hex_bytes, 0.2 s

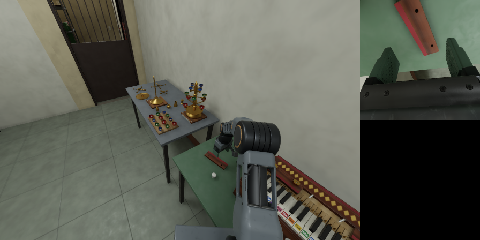R 258 669 530, 1 100 0, -86 1 -50, 78. Base. Camera 792, 0 62 79, 100 0 0

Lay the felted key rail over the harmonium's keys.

5CC8259778077F563D2CC800800800
